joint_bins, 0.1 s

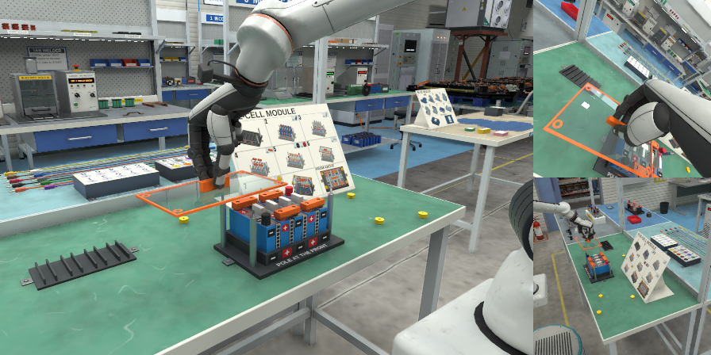R joints -34 0 111 -38 45 32, 549 280 209, 0 0 -100, 99 11 0, 6, tips 22 52 176, 35 80 178, 9 81 178, -14 60 80, -31 60 72. Torso joints 496. Base. Camera -107 625 438, 78 -56 -30, -58 -81 1

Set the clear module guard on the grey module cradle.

138 123 134 135 122 118 0 128 128 128 128 128 128 128 128 128 128 128 128 128 128 128 128 128 128 128
